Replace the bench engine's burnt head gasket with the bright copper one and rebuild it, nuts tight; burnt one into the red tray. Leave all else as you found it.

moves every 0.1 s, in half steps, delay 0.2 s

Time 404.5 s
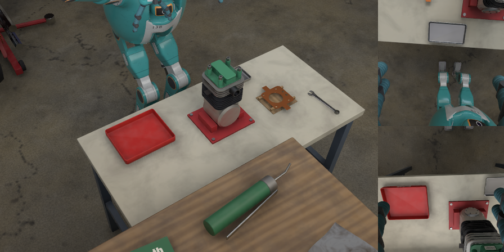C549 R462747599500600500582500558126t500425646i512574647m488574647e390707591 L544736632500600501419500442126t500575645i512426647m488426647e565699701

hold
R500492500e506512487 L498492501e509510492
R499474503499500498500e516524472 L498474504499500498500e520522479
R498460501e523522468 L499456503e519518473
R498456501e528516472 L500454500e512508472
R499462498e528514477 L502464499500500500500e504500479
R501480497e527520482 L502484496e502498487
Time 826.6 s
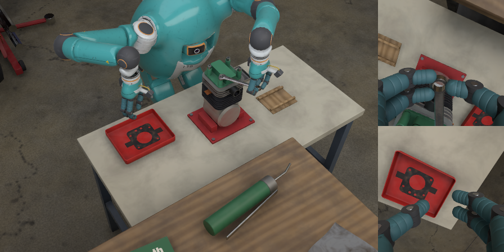C549 R453775507499600500456499410028t500477645i512522647m488522647e393737547 L560766526509599508442511419011t500513629i512487631m488485631e566728593

L499500498498494501500
L504500507498486501500
L507500512500482500500
L509500516500484500500
L515498510500490500500
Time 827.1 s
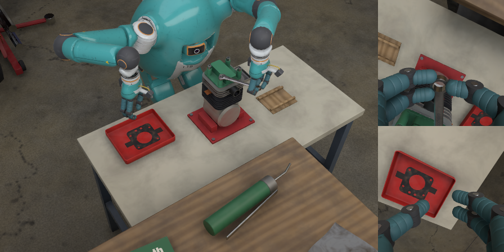C549 R453775507499600500456499410028t500477645i512522647m488522647e393737547 L561766527508599507446511417010t500514629i512488631m488486631e568728594

L522498501
L525498495501498502500
L526496492
L518496495
hold
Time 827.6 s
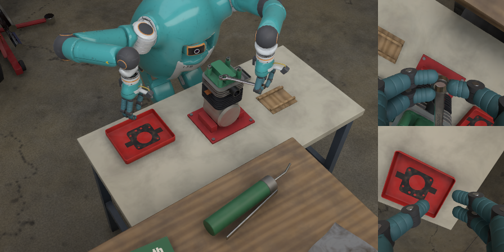C549 R453775507499600500456499410028t500477645i512522647m488522647e393737547 L565766528507599508452511413010t500515629i512489631m488487631e572728595

hold
hold
L501484502
L501470506500498500500
L507472528500486500500
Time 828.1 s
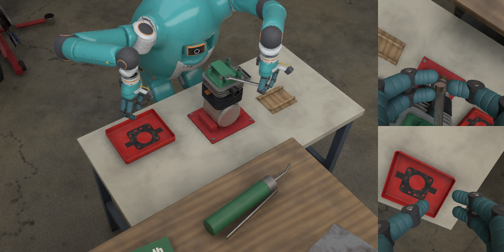C549 R453775507499600500456499410028t500477645i512522647m488522647e393737547 L568766528507599508453511413010t500515629i512489631m488487631e571728594

L514484552500476500500
L524490574498466501500
L525492592499458503500
L527492607501450502500
L523494616501444502500e586478598
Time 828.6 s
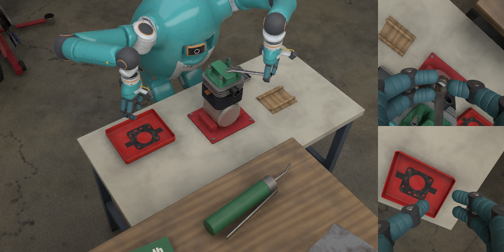C549 R453775507499600500456500410028t500477645i512522647m488522647e393737547 L571760540506599508471510405010t500515629i512489631m488487631e583723603

L515496623501442502500
L504498627503442501500
L493500624503442501500
L481502624503440501500
L474504619504442502500e529488594
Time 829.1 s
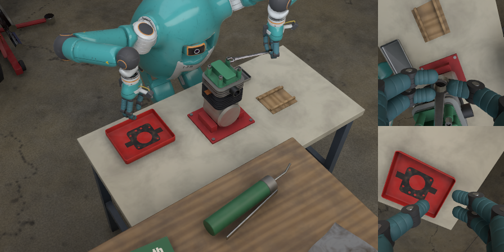C549 R453775507499600500456500410028t500477645i512522647m488522647e393737547 L575759572501599510522509403010t500515629i512489631m488487631e605718629

L471504614505446501500e518488589
L473504601505452501500e515496574
L478506577503462501500e515508554
L485508555503474501500e514514533
L492514530503486501500
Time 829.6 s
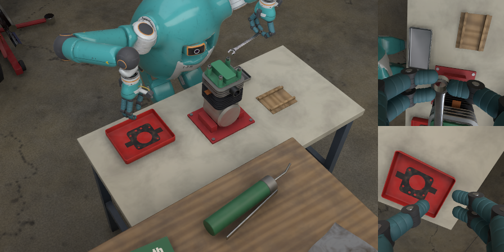C549 R453775507499600500456500410028t500477645i512522647m488522647e393737547 L567761603496599511567511426010t500515629i512489631m488487631e613716656

L497516511503494501500
L499510503
hold
hold
L496504498
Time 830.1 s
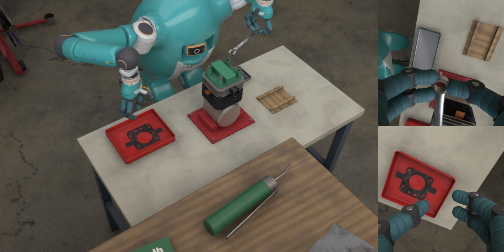C549 R453775507499600500456499410028t500477645i512522647m488522647e393737547 L566763607495599512572512431010t500515629i512489631m488487631e615718658

L494506494
L493508492
L496506493
L498504497
hold
hold
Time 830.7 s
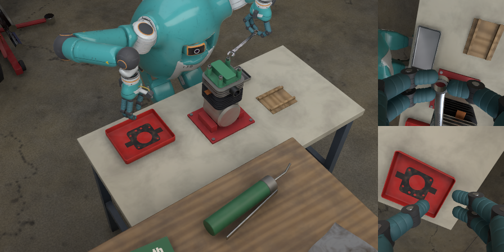C549 R453775507499600500456499410028t500477645i512522647m488522647e393737547 L565765606495599513572512431010t500515629i512489631m488487631e615718656

hold
L499500498
L495500496499500498500
L493500492
L494498490
L494500490
L495500491
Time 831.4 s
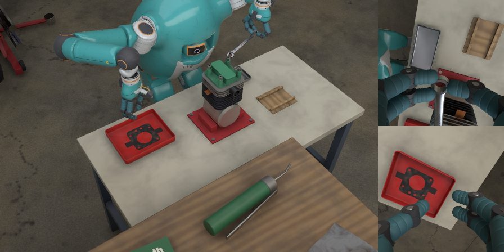C549 R453775507499600500456499410028t500477645i512522647m488522647e393737547 L564765605496599512572511431010t500515629i512489631m488487631e614718655

L495500491498500501500
L494498490
L495498491
hold
hold
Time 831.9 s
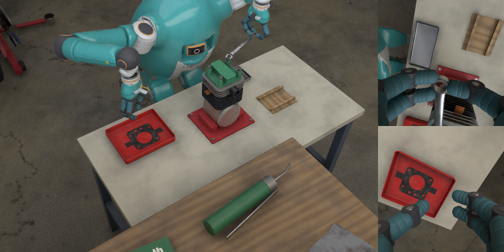C549 R453775507499600500456499410028t500477645i512522647m488522647e393737547 L563765602496599512572511431010t500515629i512489631m488487631e613717652

hold
L510500490500512500500
L519500477500524500500
L523500471500528500500
L523500471500528500500
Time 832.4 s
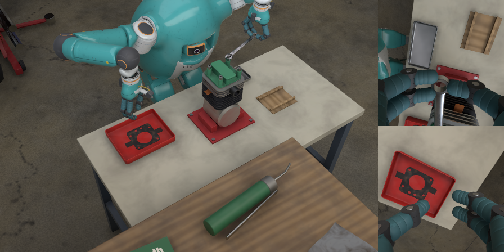C549 R453775507499600500456499410028t500477645i512522647m488522647e393737547 L565765600497599512566511425010t500515629i512489631m488487631e613718650

L521500467500528500500
L519500468500528500500
L516500468497528499500
L515500466497528499500
L512498465500528500500e492500477
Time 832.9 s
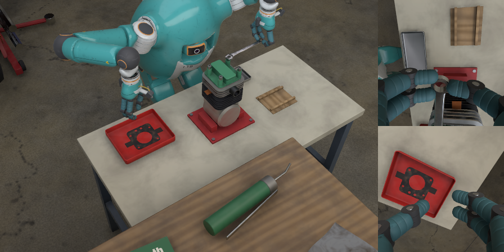C549 R453775507499600500456499410028t500477645i512522647m488522647e393737547 L570765592500599513544511411010t500515629i512489631m488487631e613720644

L511498464500528500500
L509500463500528500500
L507500464498528501500i500511493
L504500463498528501500
L501500462500528500500
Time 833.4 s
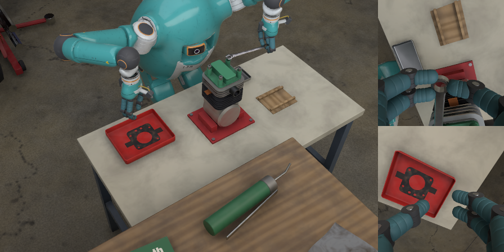C549 R453775507499600500456499410028t500477645i512522647m488522647e393737546 L574765582503599512520512403010t500515629i512489631m488487631e611721637

L500500461500528500500
L499500462498528501500
L496500461497528499500
L494500462499528498500e481492474
L492500461500528500500e475482477
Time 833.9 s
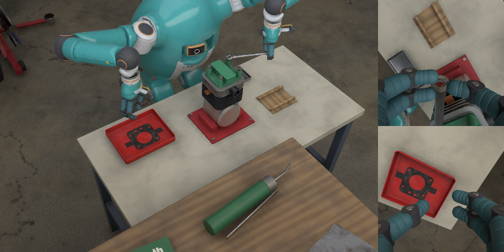C549 R453775507499600500456499410028t500477645i512522647m488522647e393737546 L574765573506599511497511401010t500515629i512489631m488487631e609723630

L490498462498528501500e477488476
L487500461498528501500e480498472
L485500462498530501500
L484500463500530500500
L481500463500528500500
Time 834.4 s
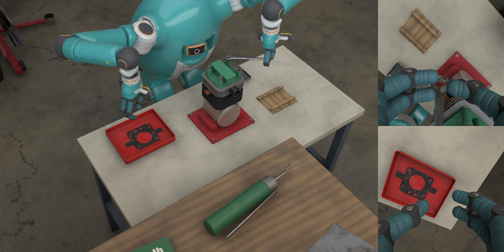C549 R453775507499600500456499410028t500477645i512522647m488522647e393737546 L573765564509599509471511405010t500515629i512489631m488487631e604721623

L479498464498528501500
L476498466498528501500
L474500467500528500500
L472500468501528502500
L470500469501528502500
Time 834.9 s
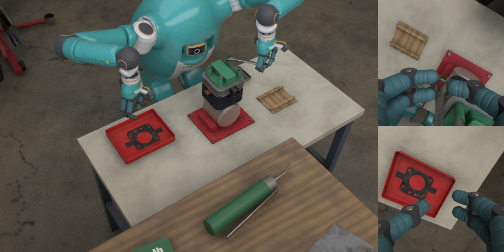C549 R453775507499600500456499410028t500477645i512522647m488522647e393737546 L569765555511599507448511416010t500515629i512488631m488487631e598722616

L469500470498530501500
L467500471498530501500
L466500473500528500500
L464500474500528500500
L461500476500530500500
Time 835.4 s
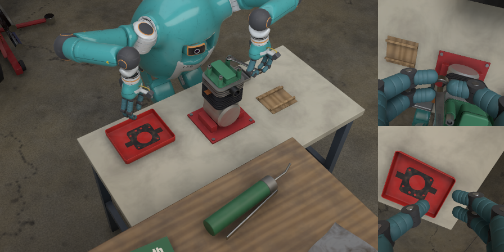C549 R453775507499600500456499410028t500477645i512522647m488522647e393737547 L563765547512599504427512432010t500515629i512488631m488486631e592723609

L459500477501530502500
L458498478499530503500
L457498481498528501500
L459500484500526500500
L469500490501518502500
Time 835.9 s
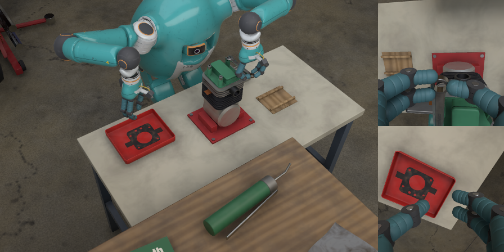C549 R453775507499600500456499410028t500477645i512522647m488522647e393737546 L555765541513599501412512453011t500515629i512488631m488486631e585724603

hold
hold
hold
L486500499500502500500
L482500497500506500500
L479500496500508500500
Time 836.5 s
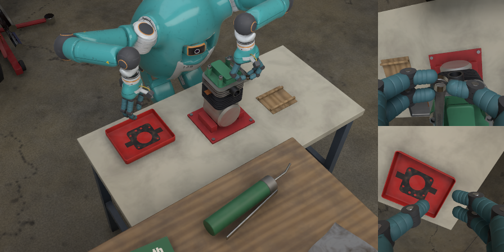C549 R453775507499600500456499410028t500477645i512522647m488522647e393737547 L552765539513599500408512462011t500514629i512488631m488486631e582725601

L479498496499510503500
L479498496499510503500
L476500495500510500500
L476500495500508500500
L477498497501508502500
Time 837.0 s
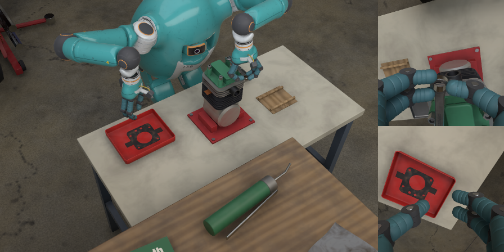C549 R453775507499600500456499410028t500477645i512522647m488522647e393737547 L550766539513599499406512468011t500514629i512487631m488486631e581725601

L477498497501510502500
L477500497501510502500
L476500498498510501500
L476500498500508500500
L476498498501510502500
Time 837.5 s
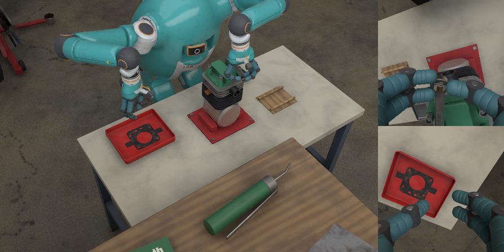C549 R453775507499600500456499410028t500477645i512522647m488522647e393737547 L547766538513599498404512476011t500514629i512487631m488486631e579725599

L476498498501510502500
L476500498500508500500
L476500498500508500500
L476498498499510503500
L475498501499510503500
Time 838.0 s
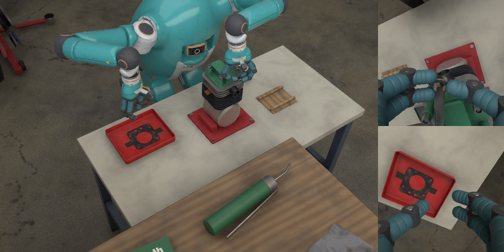C549 R453775507499600500456499410028t500477645i512522647m488522647e393737547 L544766537513599498402513482011t500514629i512487631m488486631e577725598

L477500500501510502500
L475500501500510500500
L475498501500510500500
L475498501501510502500
L475498501501508502500t500491495i500513492m500515491
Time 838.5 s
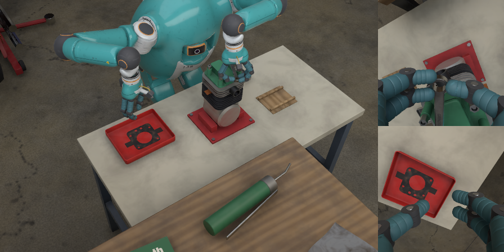C549 R453775507499600500456499410028t500477645i512522647m488522647e393737547 L542766537513599496401512489011t500514629i512487631m488486631e576725598

L475498501500508500500
L473498502500510500500
L473500502501510502500
L476500502501510502500
L476498502500510500500
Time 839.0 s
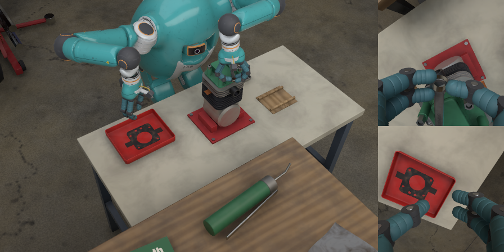C549 R453775507499600500456499410028t500477645i512522647m488522647e393737547 L538766536513599496401513498011t500514629i512487631m488485631e574725597

L474498503498510501500
L471498503499510503500
L474500503501510502500
L474500503500510500500
L475498505500510500500
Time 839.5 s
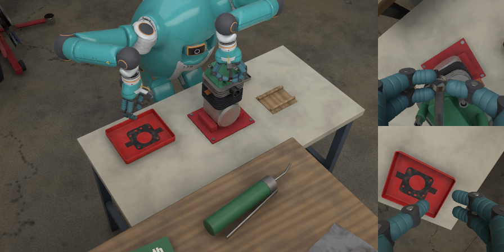C549 R453775507499600500456499410028t500477645i512522647m488522647e393737547 L536766536512599495401512504011t500513629i512487631m488485631e573725597

L475498505501510502500
L473500506501508502500
L473500506500508500500
L472498507500510500500
L472498507501510502500
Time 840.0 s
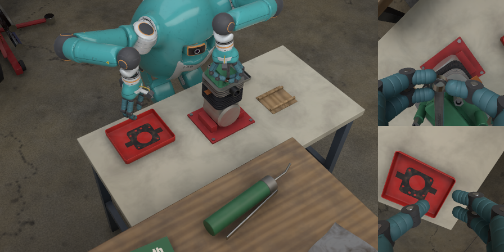C549 R453775507499600500456499410028t500477645i512522647m488522647e393737547 L533766536512599494401512512011t500513629i512487631m488485631e572725596

L472500507501510502500
L472500507501510502500
L498498501500498500500
hold
Li500514491
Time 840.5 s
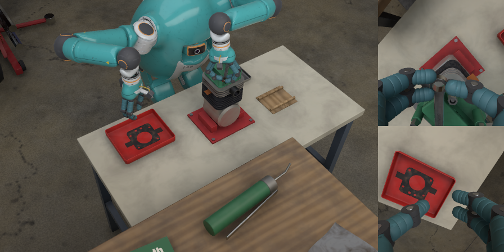C549 R453775507499600500456499410028t500477645i512522647m488522647e393737547 L530766537511599493403512519011t500513629i512487631m488485631e571725596

hold
hold
hold
L504500500500494500500
L515500498500486500500
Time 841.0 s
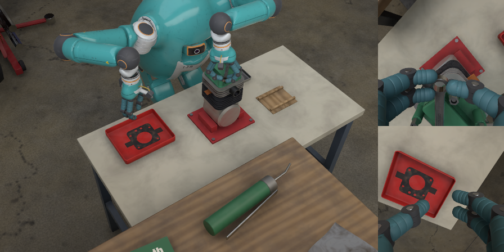C549 R453775507499600500456499410028t500477645i512522647m488522647e393737547 L531766536511599494402512516010t500514629i512488631m488486631e571725596

L521500500500482500500
L522498499500484500500
L517498490500490500500
L510496481
L506496474
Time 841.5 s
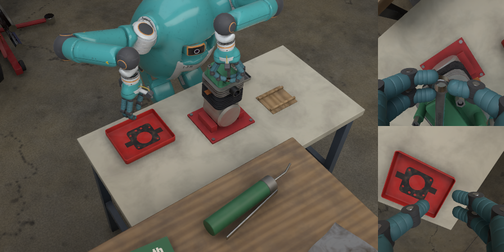C549 R453775507499600500456499410028t500477645i512522647m488522647e393737547 L536766535512599495401512504010t500515630i512489630m488487631e573725596

L505496472
L503498482i500511493
hold
hold
hold
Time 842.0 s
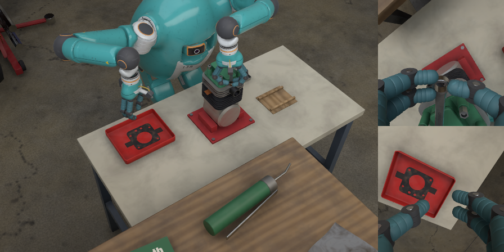C549 R453775507499600500456499410028t500477645i512522647m488522647e393737547 L537765530512599495401512504010t500515630i512489630m488487631e569726595

L500482500
L507468500500494500500
L536470502500476504500
L570482506501454509500
L597492509502436511500
L607496514503428510500e555492528
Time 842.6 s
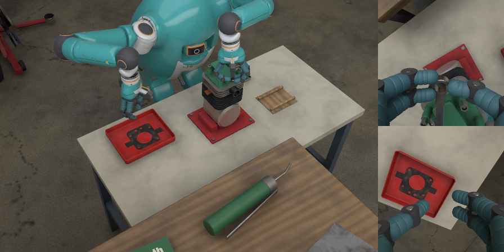C549 R452775507499600500456499410028t500477645i512522647m488522647e393737547 L540760531511599495401511496010t500515630i512489630m488487631e569724596

L605500527506424510500e561490539
L601504539506424510500
L598512550507424508500
L596514558508424507500
L587514559510430506500
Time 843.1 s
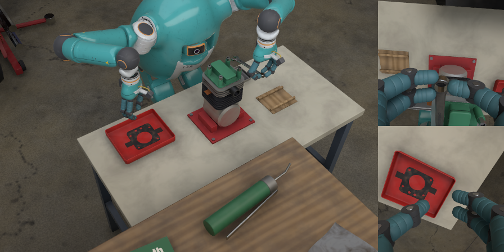C549 R453775507499600500456500410028t500477645i512522647m488522647e393737547 L567760537502600503423503436010t500515630i512489630m488487631e585723604

L575514551509438504500
L557514539508452502500
L538516526507468500500
L520518514504484500500
L507520505503492501500
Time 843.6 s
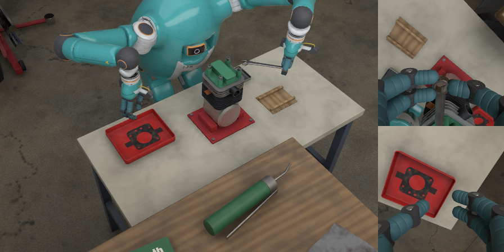C549 R453775507499600500456499410028t500477645i512522647m488522647e393737547 L588763551494599509472507404010t500515630i512489630m488487631e602726617

L503514501
hold
hold
hold
L496504500498500501500
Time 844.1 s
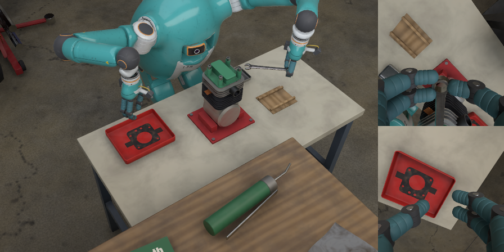C549 R453775507499600500456499410028t500477645i512522647m488522647e393737547 L591767553493599511480509402010t500515630i512489630m488487631e604727619

L492508502
L492510502
L492508502
L496506500
L498502501
hold
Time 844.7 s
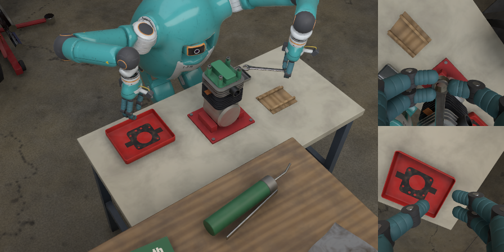C549 R453775507499600500456499410028t500477645i512522647m488522647e393737547 L589769553493599510480508402010t500515630i512489630m488487631e605728619

hold
Lt500488493i500510494
L496500500
L493500500
L491498501
L491498501
